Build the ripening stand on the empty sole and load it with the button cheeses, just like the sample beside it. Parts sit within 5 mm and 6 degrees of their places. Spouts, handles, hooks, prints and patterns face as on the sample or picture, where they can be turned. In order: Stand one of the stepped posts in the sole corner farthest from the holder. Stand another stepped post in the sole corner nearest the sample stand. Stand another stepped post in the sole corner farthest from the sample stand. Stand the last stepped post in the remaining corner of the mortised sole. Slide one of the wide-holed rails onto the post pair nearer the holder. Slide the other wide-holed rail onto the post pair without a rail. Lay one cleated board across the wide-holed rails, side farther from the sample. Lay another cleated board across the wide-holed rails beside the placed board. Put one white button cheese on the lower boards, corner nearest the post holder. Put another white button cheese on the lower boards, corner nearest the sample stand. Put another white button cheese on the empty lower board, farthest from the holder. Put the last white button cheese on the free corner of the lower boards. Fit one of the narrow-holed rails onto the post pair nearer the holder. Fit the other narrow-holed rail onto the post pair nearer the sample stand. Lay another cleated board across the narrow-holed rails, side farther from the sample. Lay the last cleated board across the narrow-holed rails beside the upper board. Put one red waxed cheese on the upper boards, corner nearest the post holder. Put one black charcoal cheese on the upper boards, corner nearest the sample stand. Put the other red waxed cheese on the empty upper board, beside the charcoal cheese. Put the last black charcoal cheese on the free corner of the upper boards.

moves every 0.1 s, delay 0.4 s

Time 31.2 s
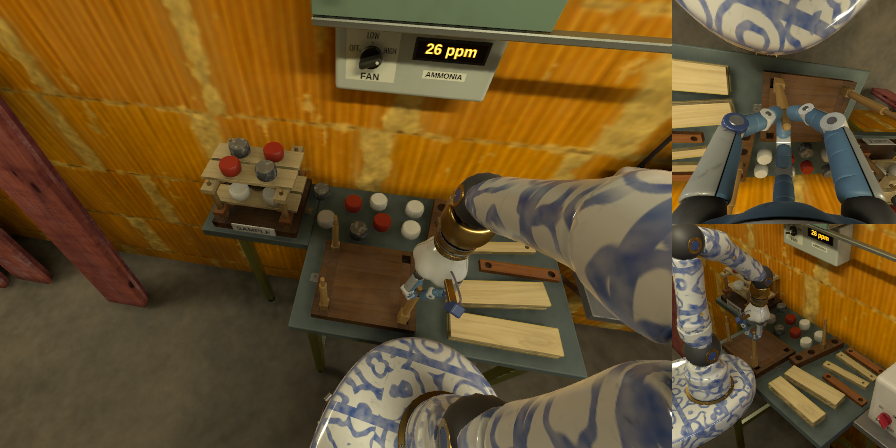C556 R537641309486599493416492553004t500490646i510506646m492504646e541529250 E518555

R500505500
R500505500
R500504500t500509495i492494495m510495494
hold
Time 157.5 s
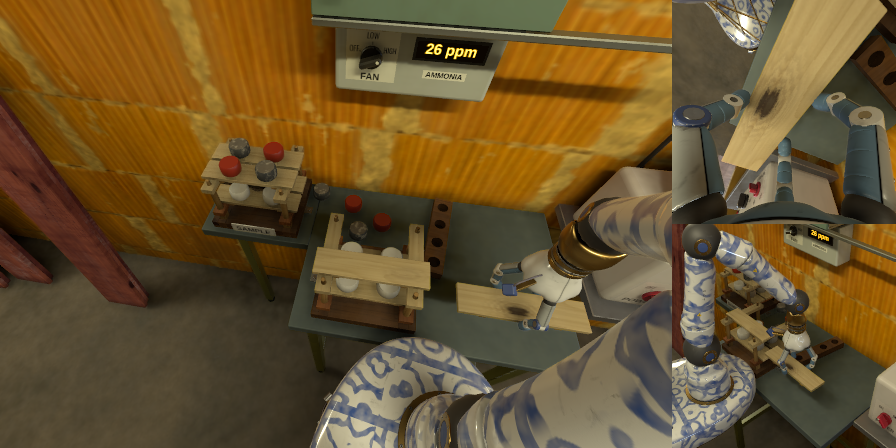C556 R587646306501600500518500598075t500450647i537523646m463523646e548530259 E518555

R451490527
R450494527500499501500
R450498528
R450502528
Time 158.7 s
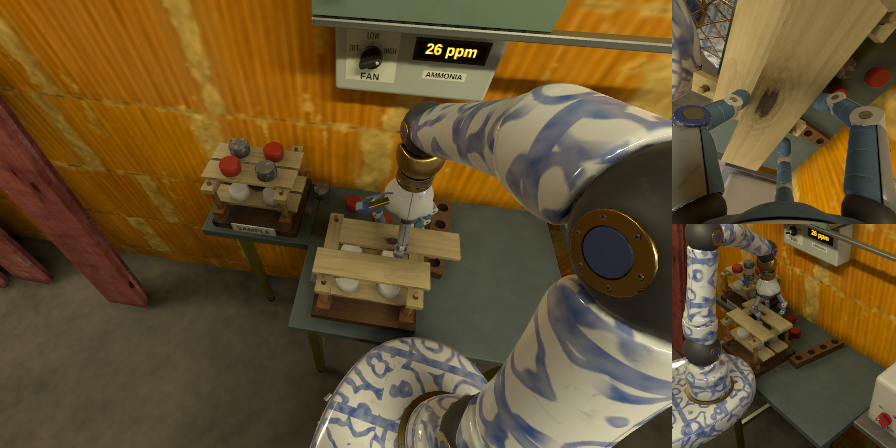C556 R528634339501600499518500598075t500450647i537522646m463522646e539531268 E518555

hold
hold
hold
hold
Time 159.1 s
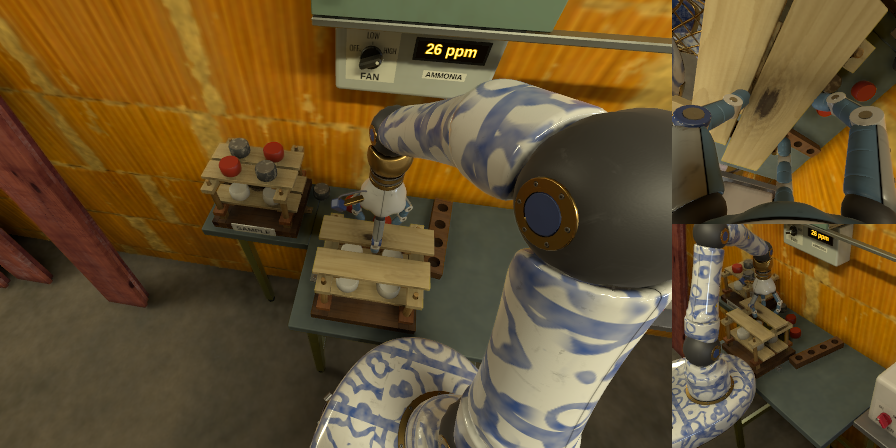C556 R520638344501600500518500598075t500450647i537522646m463522646e535534276 E518555

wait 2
R501502505
R502505509500499500500
R502508508
R500510503
R500510500
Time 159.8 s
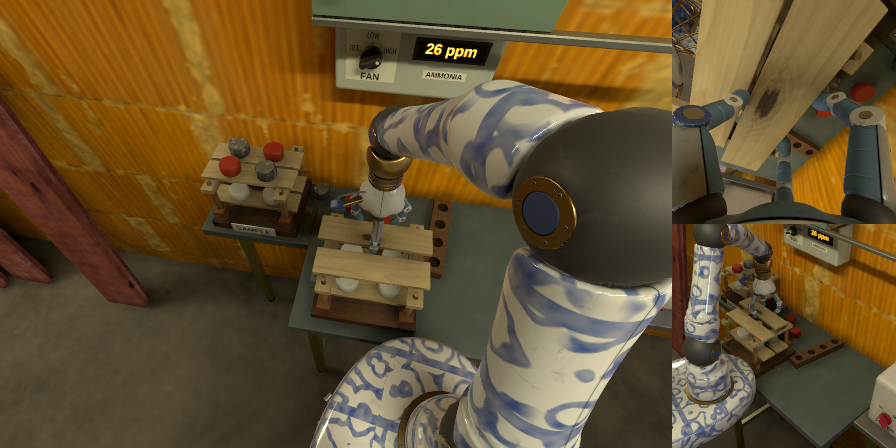C556 R519639344500600500518500598075t500450647i537522646m463522646e535534277 E518555

R500509499
R500506500
R500503500
R500501500
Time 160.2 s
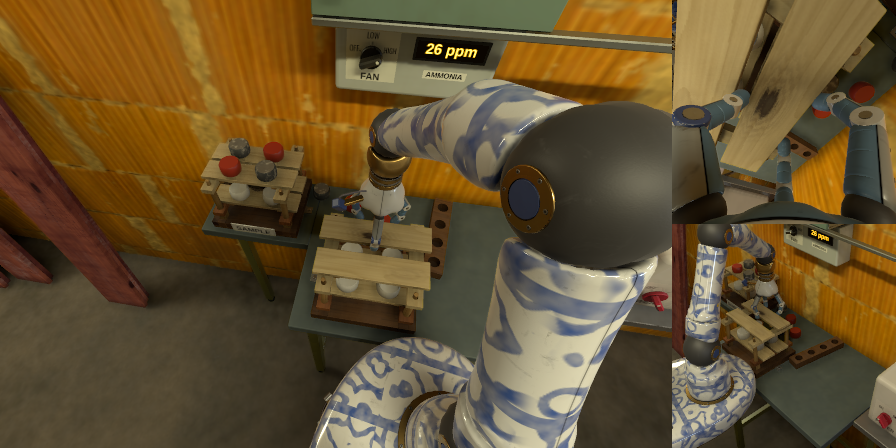C556 R520642347500600500517500599075t500450647i537522646m462522646e535536281 E518555

hold
hold
R500500500t500504500i500498500m500498500
Rt500499500i500500501m500500501
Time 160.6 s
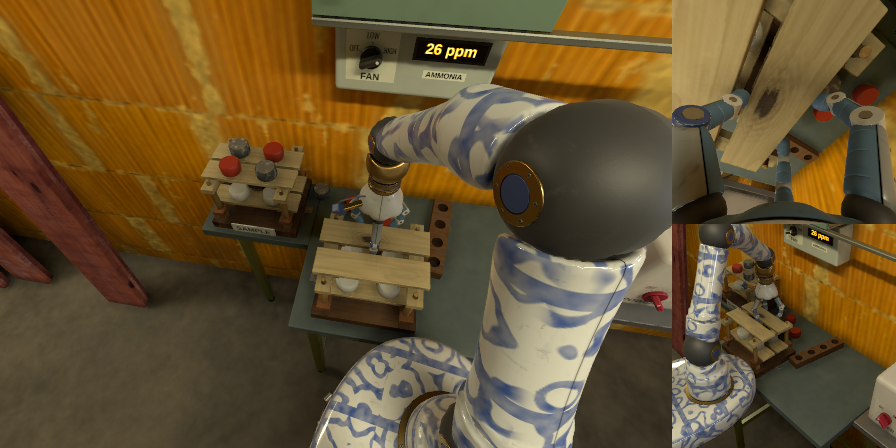C556 R519645347500600500517500599076t500449647i537522646m462522646e535536282 E518555

Ri501500500m499500500
R500500501t500499500i502500500m498501500
R500499501499500500500t500498500i502501500m497501500
R500499502497500500500t500497500i503501500m497501500
R500498502493500501500
R501498502489500502500t500499500
R501497502487500502500t500501500i504502500m497502500
R500497501487500502500t500503500i504502500m497502500
R499498497491500502500
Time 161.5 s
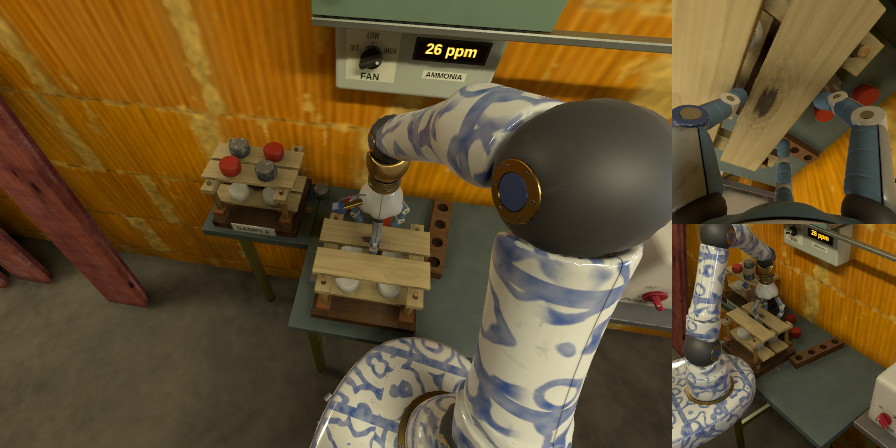C556 R519645347500600498517502599082t500446647i539523646m459523647e534537283 E518555

R500500493t500502500
R499500492
R499500494t500501500
hold
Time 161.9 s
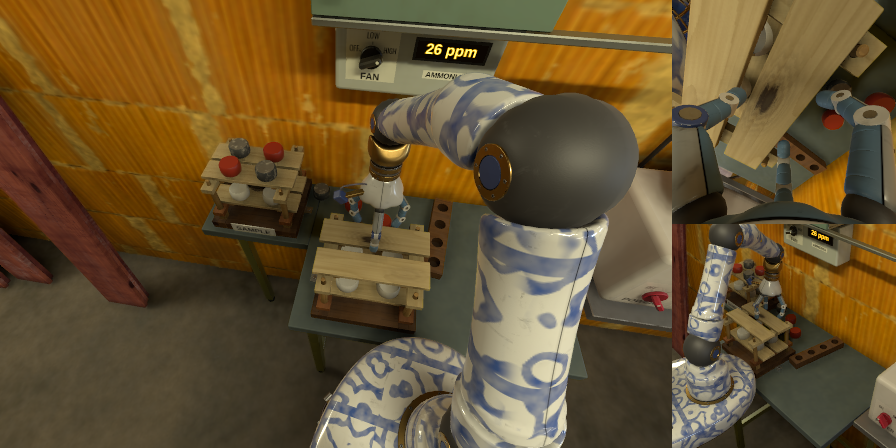C556 R519643347497598481517519597086t500446647i543525646m457525647e535541291 E518555

R500499500
R500496502503500499500
R501492503505500499500
R501484504504500499500
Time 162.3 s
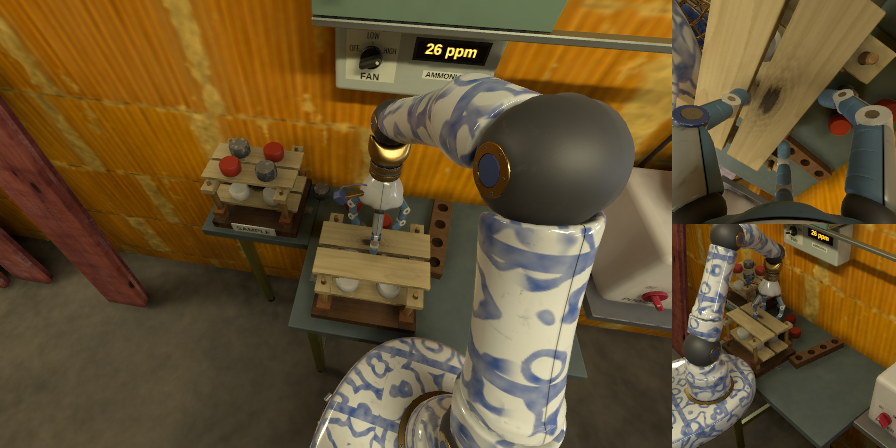C556 R519643345496597478516522596087t500448647i544526646m456525647e535541291 E518555

R502479507503500500500
R506482517503499500500
R510488529504499499500
R514502541506498499500
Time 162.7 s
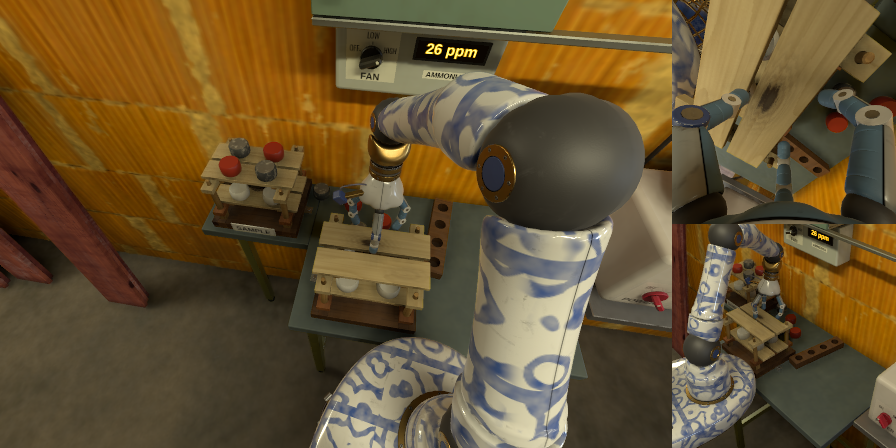C556 R519642345497598481517519597087t500448647i544526646m456525647e535540289 E518555

R515517546507498499500
R515530543507498499500e498522531
R513539539506498499500e498524531
R510546531505499500500e499525530
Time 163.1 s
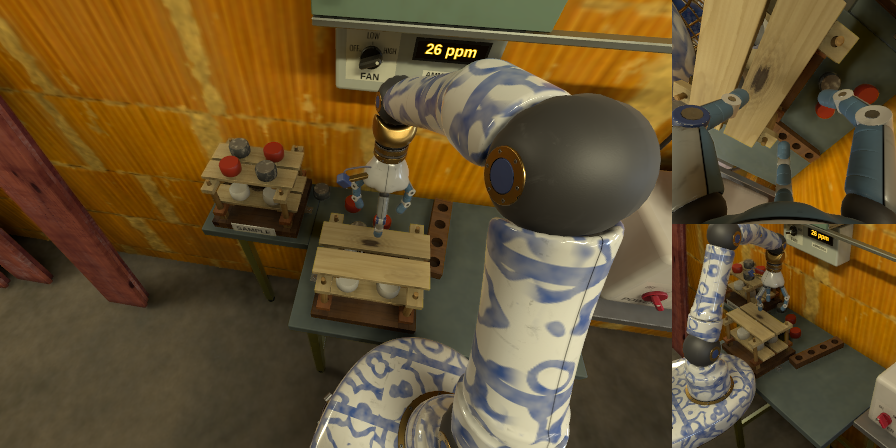C556 R522635353498599486516514598087t500448647i544526646m456525647e536540289 E518555

R509551524505499500500
R506553516
R504551510503499500500
R502539505
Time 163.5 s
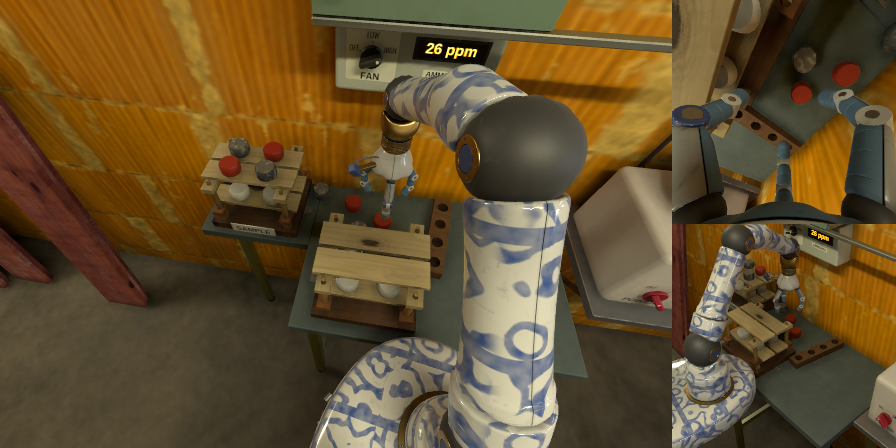C556 R528645371500600494513506599087t500448647i544526646m456525647e536549302 E518555

R501526501
R500514500
R500506500
hold
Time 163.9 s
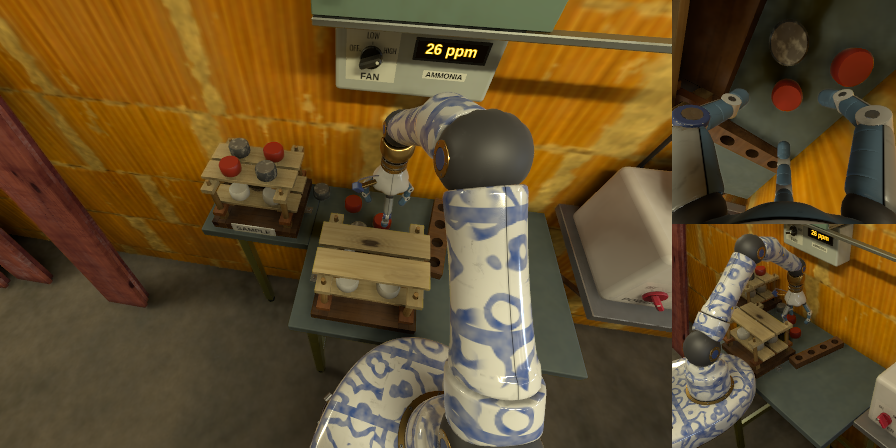C556 R531667379500600498512502599087t500448647i544526646m456525647e536560313 E518555

hold
hold
hold
hold
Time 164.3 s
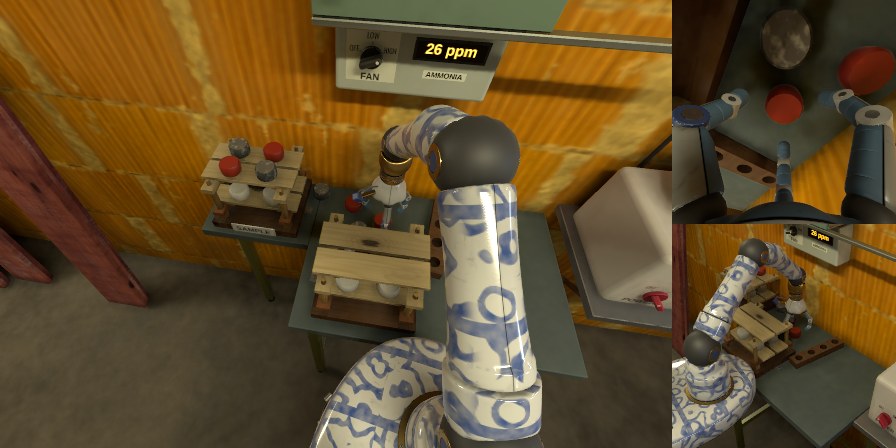C556 R531675380500600500511500599087t500448647i544526646m456525647e536563315 E518555

R500501500t500505500i495497501m504498500
R500503500
Rt500505500m504498500
R500501500t500505500i496497500m504497500
R500501500t500505500i496497500m504497500
R500502500t500505500i496497500m504497500
R500507500t500505500i495497500m505498500
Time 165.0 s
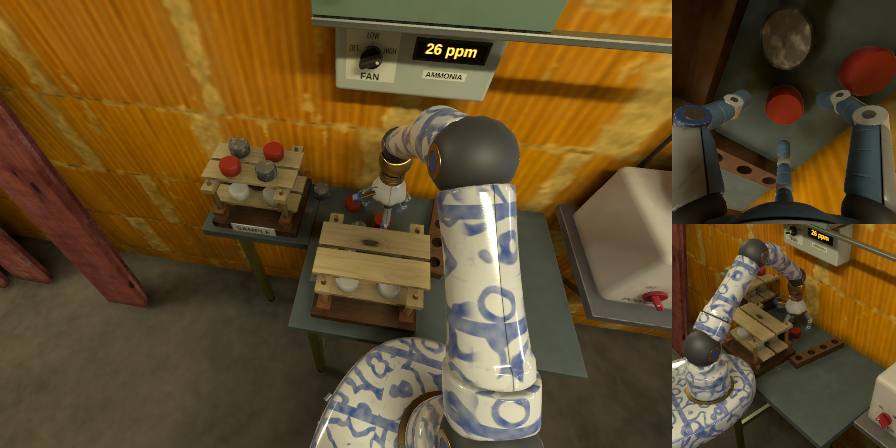C556 R531675380500600500512500599082t500451647i542524647m457525647e536564316 E518555

R500513500t500505500i495497500m505498500
R500515500t500505500i495497500m505498500
R500514500t500505500i495497500m504497500
R500508500t500505500i495497500m504497500
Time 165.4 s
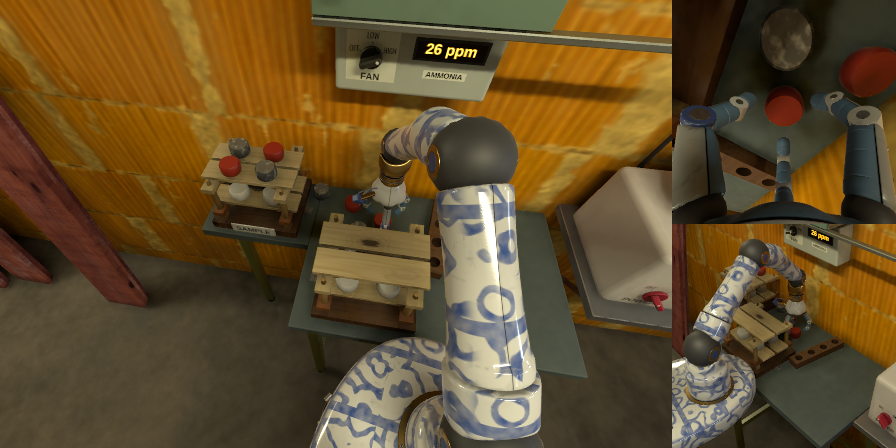C556 R531676380500600500512500599069t500458647i536521647m462521647e536564316 E518555

R500503500t500505500i495497500m505497500
R500500499t500505500i495497500m505497500
Rt500501499i497499499m502499499
R500500500500500499500t500504498i493496497m506496498
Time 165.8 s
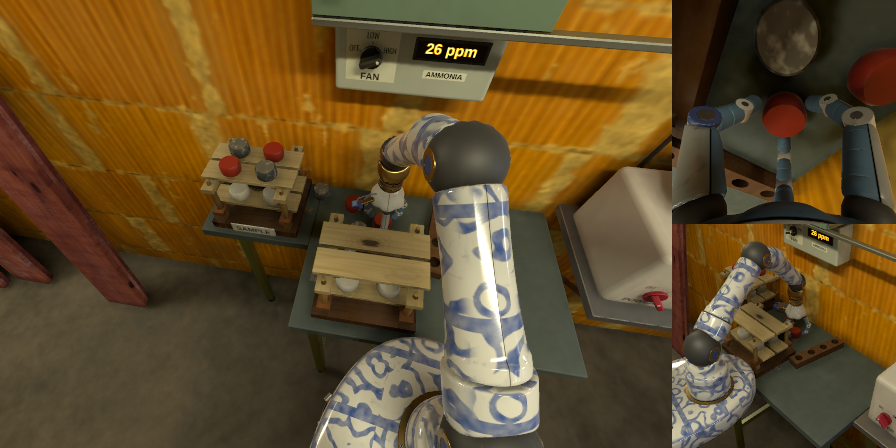C556 R531682380500600499511501599056t500464647i531517647m468519647e536567318 E518555

hold
Rm506497498
R500498500i495497498
R500490500
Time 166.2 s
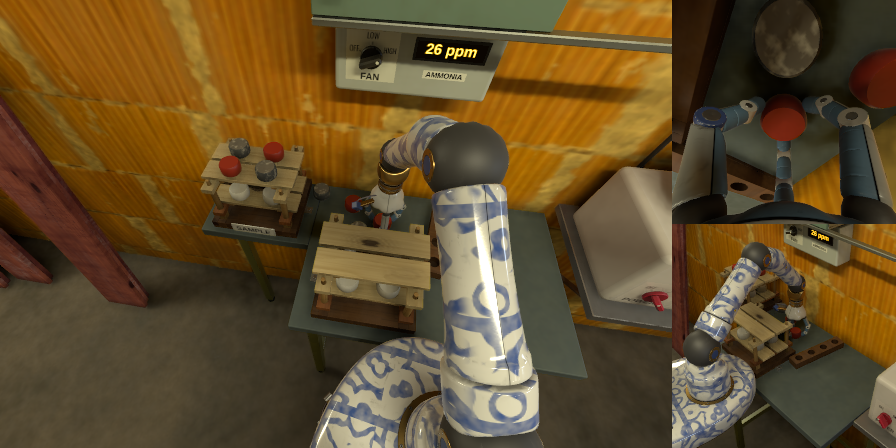C556 R531683380500600500511500599050t500467647i528516648m470517647e536568318 E518555

R500480499
R500467498
R500457496
R499451493
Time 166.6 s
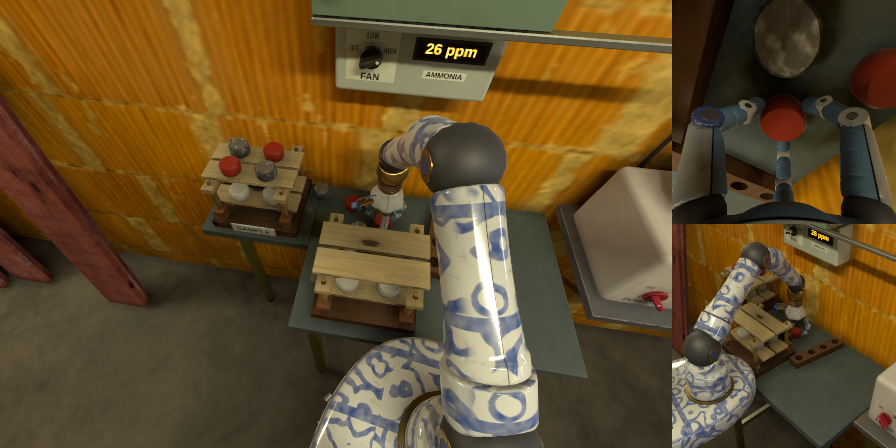C556 R531683380501600500512500599049t500467646i527516646m471516647e535568318 E518555

R499449489
R500450483
R500453477
R500456470
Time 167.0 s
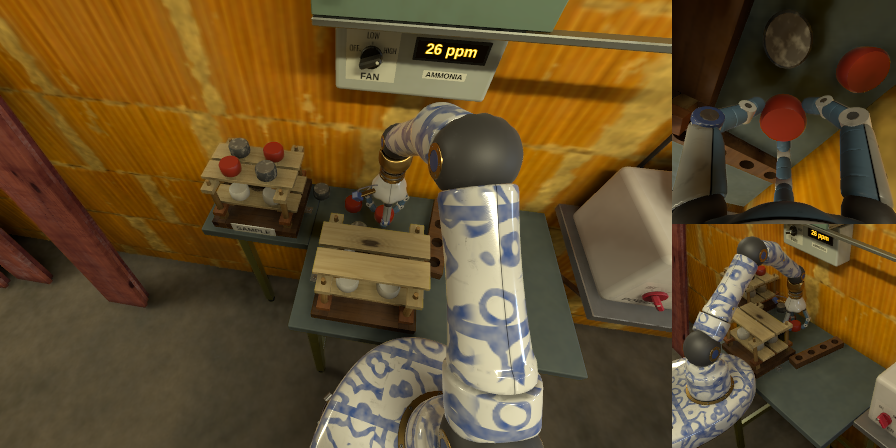C556 R531670379501600500512500599049t500467646i527516646m471517646e536560313 E518555

R499462464
R499471457
R500479452
R500489451
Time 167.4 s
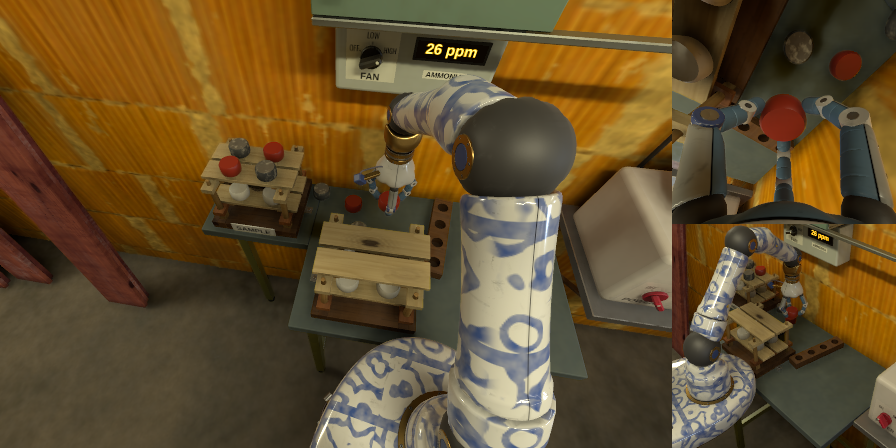C556 R531651373501600500512500599049t500467646i527516646m471517646e536548300 E518555

R500498454
R500506466
R500510479
R499511491
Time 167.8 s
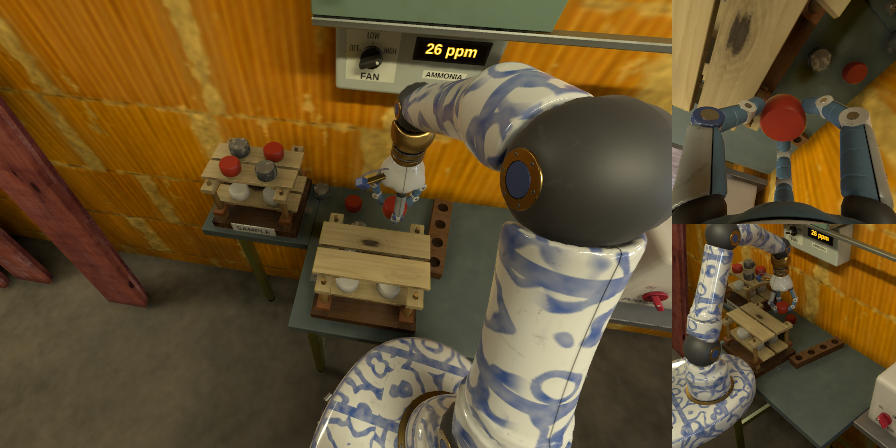C556 R530636354501600501512499599049t500467646i527516646m471517646e537536282 E518555

R500510497
R500506499
R500503500i495496498
hold
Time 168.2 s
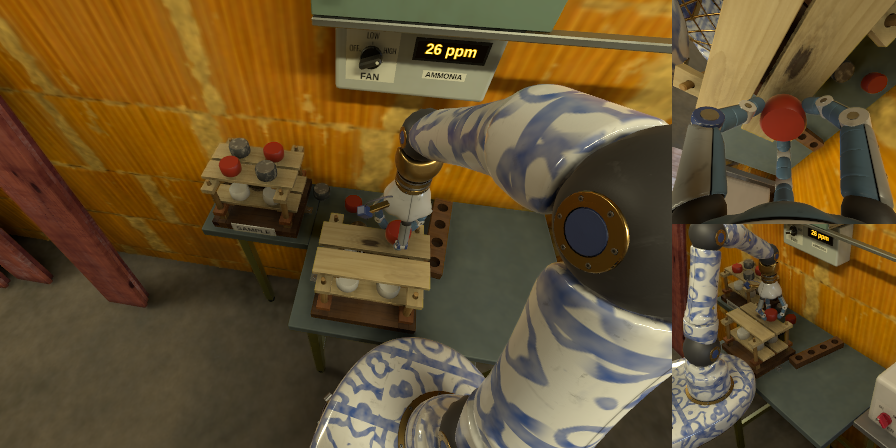C556 R530637340501600500512499599049t500467646i527516646m471517646e538532271 E518555

R500500500
hold
hold
hold
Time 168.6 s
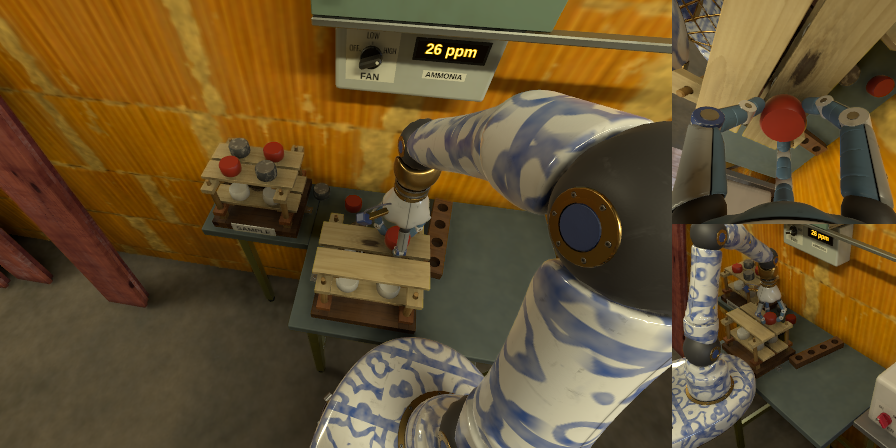C556 R530640339501600500512500599049t500467646i527515646m471517646e538533272 E518555

R500501500t500502500i497498500m503498500
Rt500501500i499500500m500500501
Rt500499500i501500500m499500500
Rt500498500i502501500m499501500
Rt500498500i502501500m498501500
R500497500t500497500i502501500m497501500
R500489500500501500500t500493500i507505500m494504500
R499480502500502500500
R497475507500505500500t500495500i505504500
R494474512500509500500m498501500
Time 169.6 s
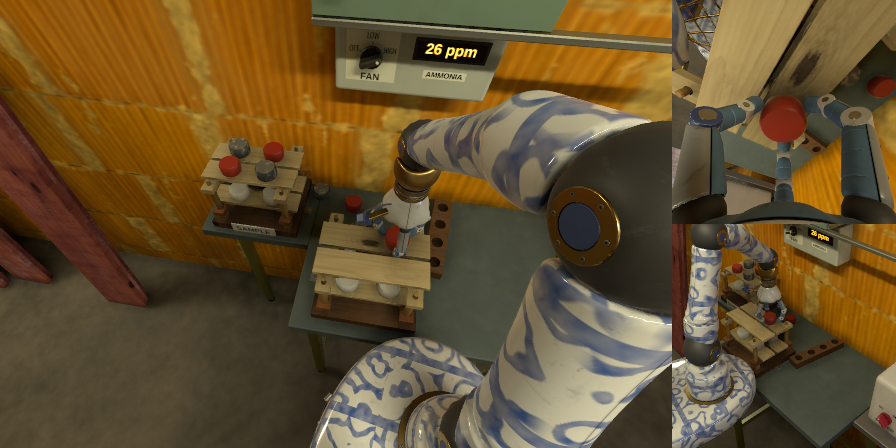C556 R530640339501600500512500599053t500465646i529516647m469518647e538533272 E518555

R491481517500514500500
R490490521500517500500i501500500
R489499523500518500500i501500500
R489504523500518500500
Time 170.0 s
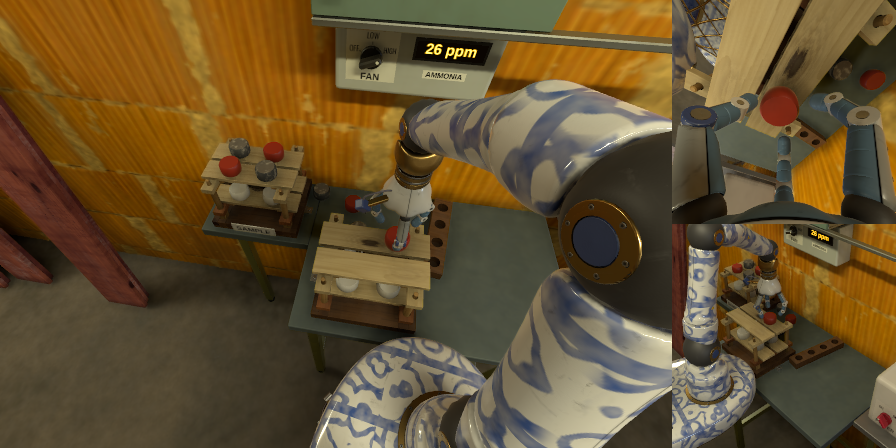C556 R529632341500600500517500599068t500458646i536521647m464521647e538532270 E518555

R489508523501519500500
R488511523501519500500
R488514522501518500500
R489517522500518500500
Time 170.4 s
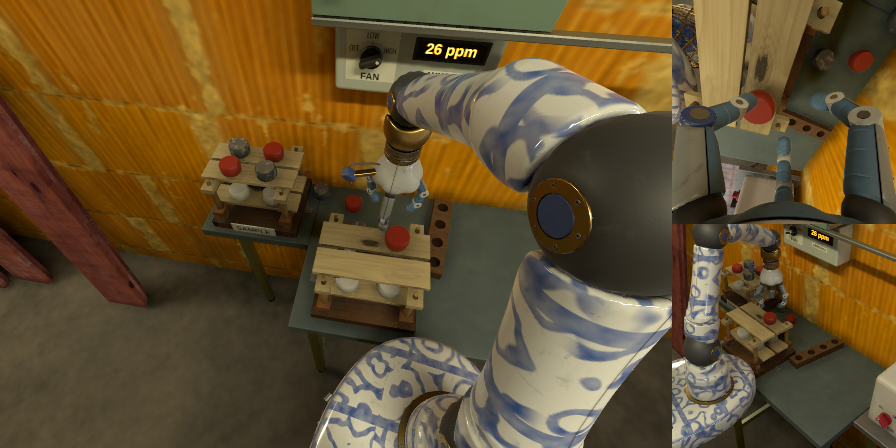C556 R525628348501600499538500593069t500457646i537521647m463521647e537534275 E518555

R489521523500518500500
R489524523501518500500
R489531522501518500500
R490537520501517500500
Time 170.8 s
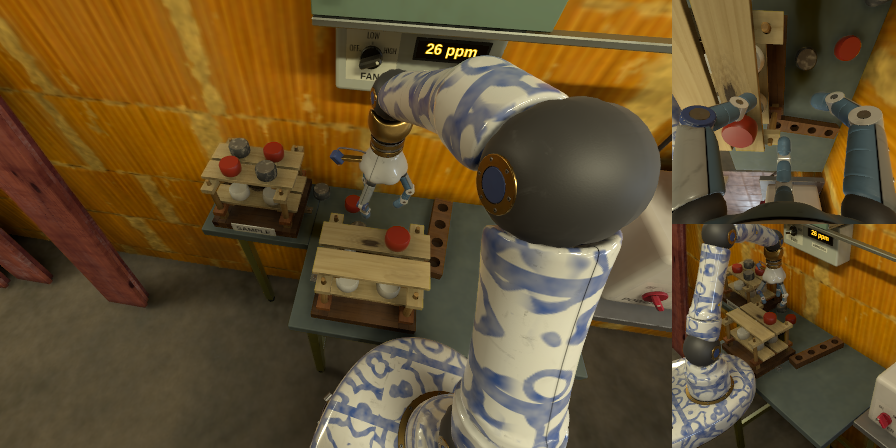C556 R520632358501600500562500579069t500457646i537521647m463521647e533538285 E518555

R493544515501512500500
R496549508501507501500
R499550502
R500547500
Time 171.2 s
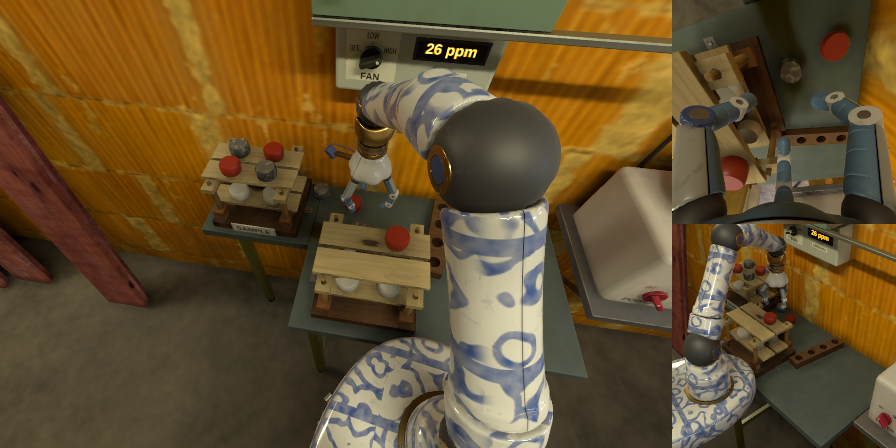C556 R515645369501600499583500556069t500457646i537521647m463521647e528546297 E518555

R500535499
R500522499501500500500
R500511499
R500505499
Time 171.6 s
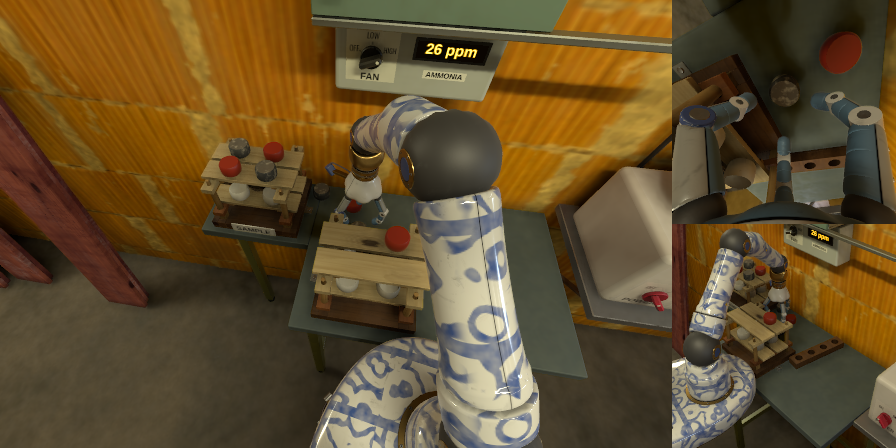C556 R513663373500600499588500548069t500457646i537521647m463521647e525555307 E518555

hold
hold
hold
hold
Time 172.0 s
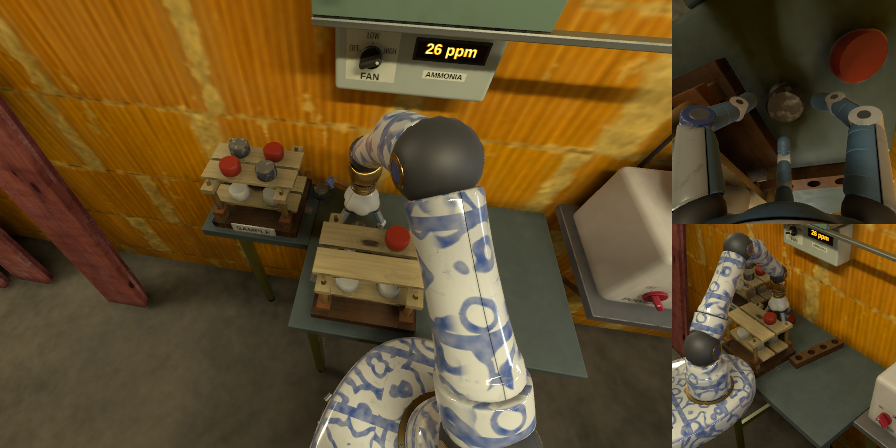C556 R513674372500600500588500548069t500457646i537521647m463521647e524560311 E518555

hold
R500509501t500505500i496498500m505497500
R500517502500499500500
R499519502t500505500i496498500
R500515501t500505500i496497500m505497500
R500509500t500505500i496497500m505497500
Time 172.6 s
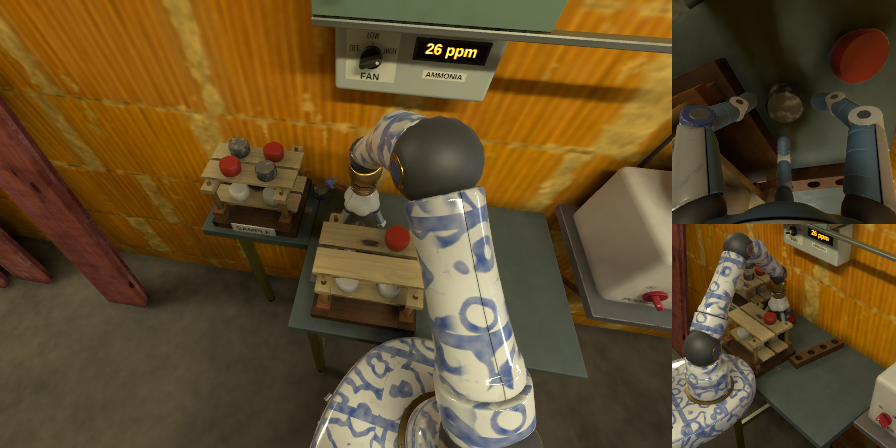C556 R513675372500600500587500548069t500457646i537521647m463521647e524560311 E518555

Rt500505500i496497500m505497500
Rt500505500i496498500m505497500
Rt500499500i495498500m501500500
Rt500502499i497498499m504497498
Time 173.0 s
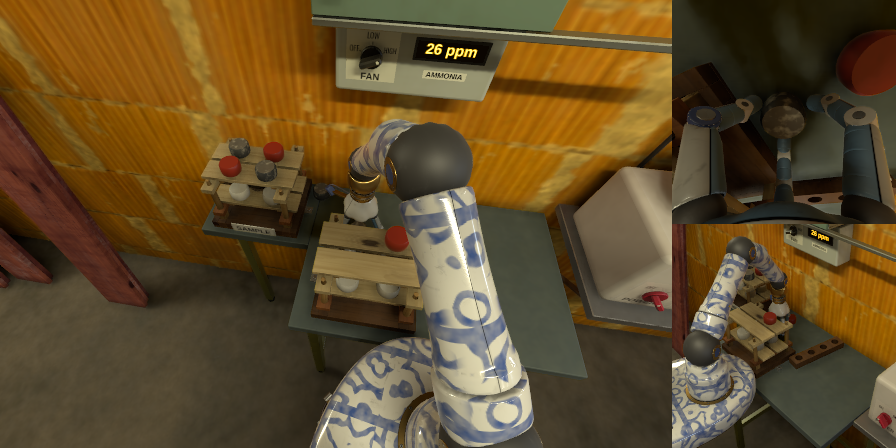C556 R513683373500600500587500549056t500464646i532518647m469518647e523565314 E518555

Rt500505498i494497498m507496497
Ri495497498
R500498500t500505499
R500491500
R500482500
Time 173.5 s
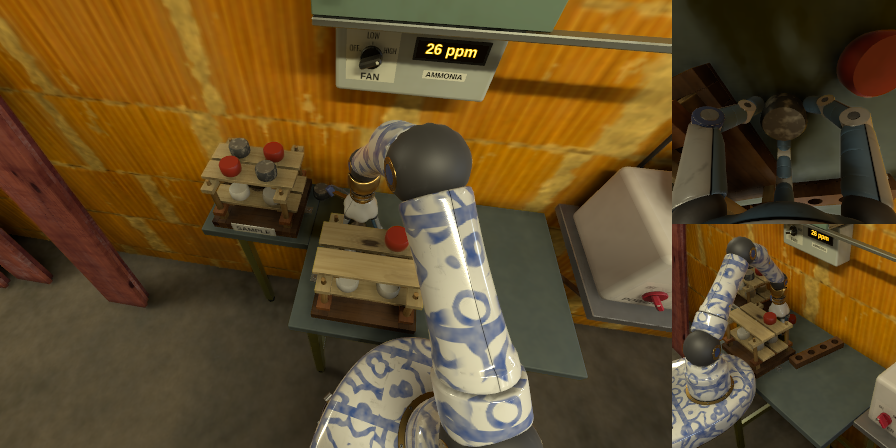C556 R513683373500600500587500549051t500466647i529516647m472517647e523565314 E518555

R500471499m505496498
R500462499
R500454500
R500450500
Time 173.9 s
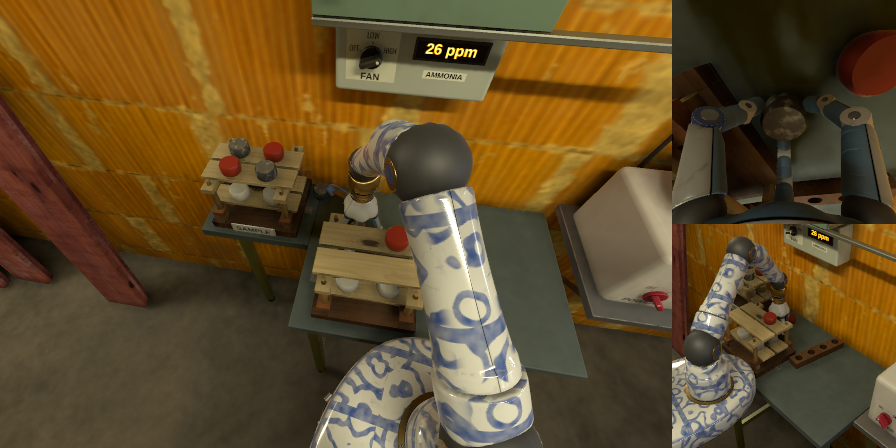C556 R513681373500600500587500549049t500467646i529516647m473516646e523564314 E518555

R500449498
R499450494
R497453485
R495458474
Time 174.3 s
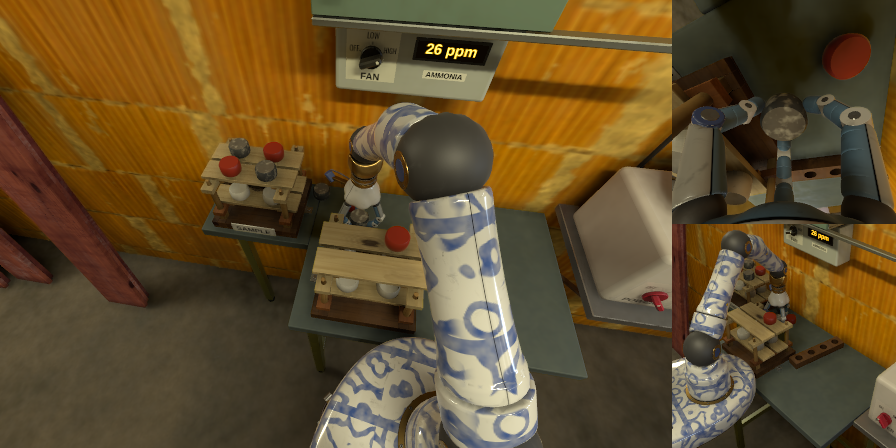C556 R513666373500600500587500549049t500467646i529516646m472516646e524556308 E518555

R492468463
R491478456
R491490455
R492499457
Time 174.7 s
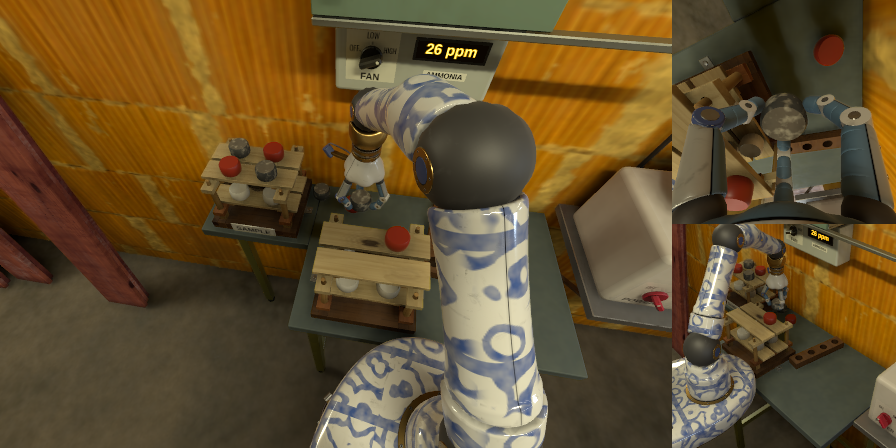C556 R513645370500600501587500549049t500467646i529516646m472516646e526547297 E518555

R494506468
R496510481
R498511493499501500500
R499510498
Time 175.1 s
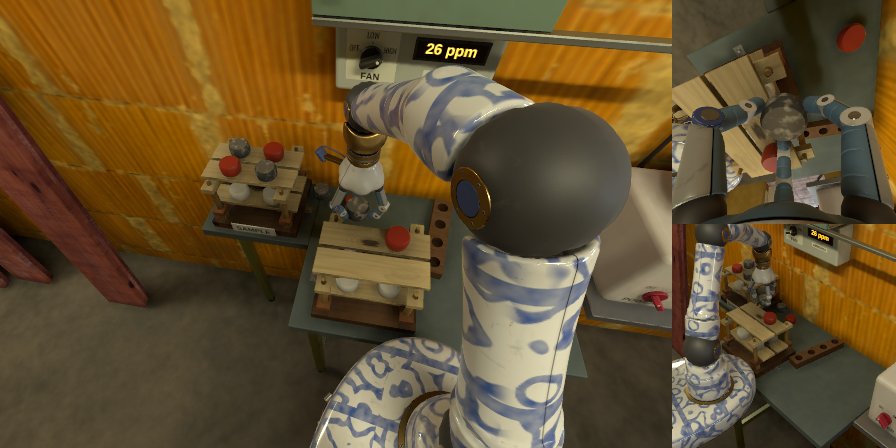C556 R509635353500600501587500549049t500467646i529516646m472516646e528537282 E518555

R500506500
hold
hold
R500501500
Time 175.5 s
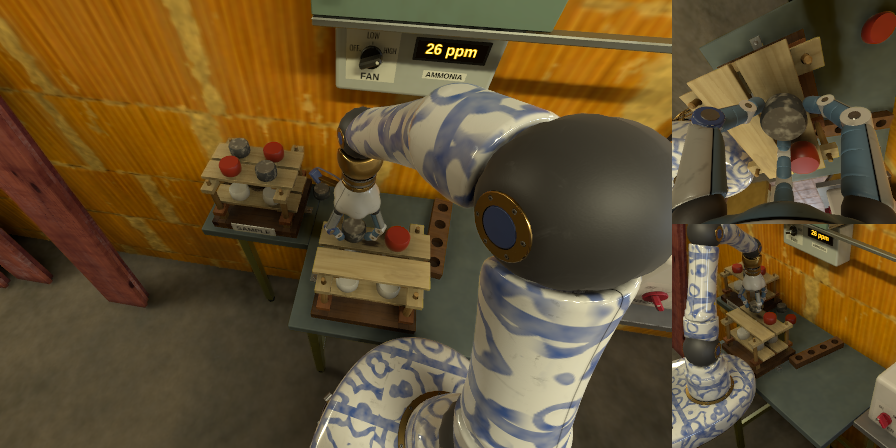C556 R507638343500600500587500549049t500467646i529516646m472516646e529535277 E518555

hold
hold
hold
Rt500502499i497499499m503498499
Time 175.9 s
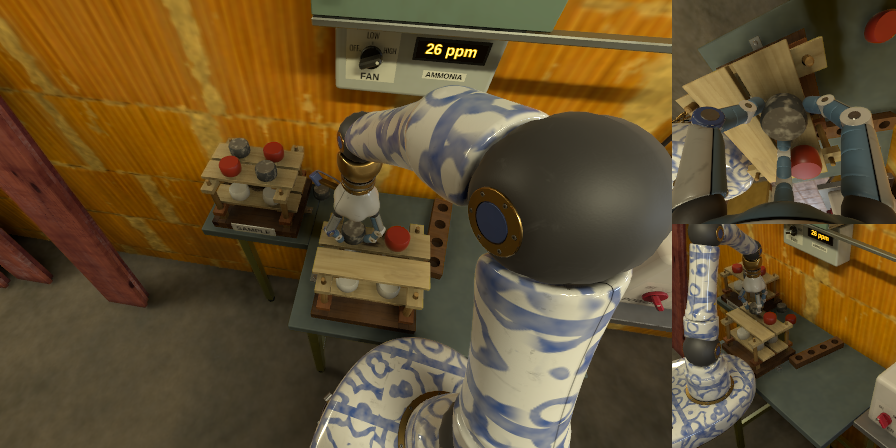C556 R507640343500600500588500548049t500467646i529516646m472516646e529535277 E518555

R500501499t500501500i499500500m501500500
Rt500499500i501500500m499500500
R500500500t500498500i502501500m498501500
Rt500497500i502501500m498501500
R500497500t500497500i502501500m498501500
R500487500t500493500i506504500m493504500
R500476501500499500500i506504500m493504500
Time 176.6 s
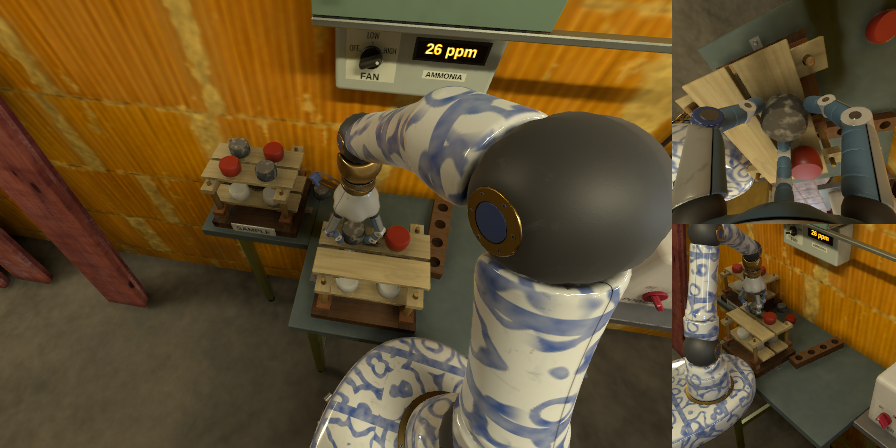C556 R507640343500600500588500548050t500467646i529516646m472516646e529535277 E518555

R501468507500498500500t500495500
R501466516500496500500
R502476528500492500500
R503493538500489500500
R503512545500488500500
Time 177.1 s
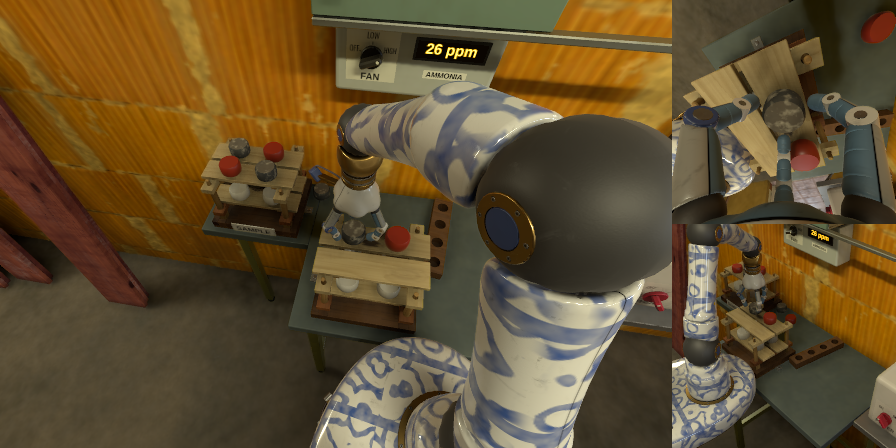C556 R507635343500600500587500549065t500459646i535520646m465520647e530534275 E518555

R503527547500487500500
R503538543500488500500
R503544538501489500500
R503548532501491500500
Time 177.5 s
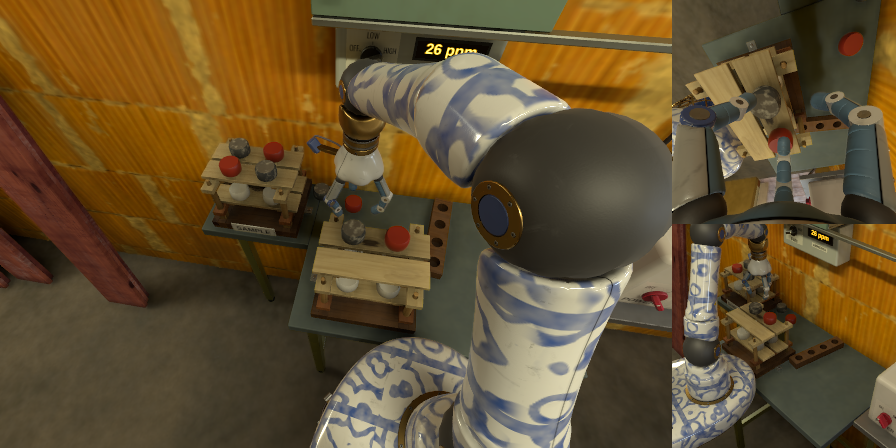C556 R508625354500600500582500558069t500457646i537521646m463521646e529536281 E518555

R502551528501492500500
R502553528501492500500
R502551529502492501500
R503548531502492501500
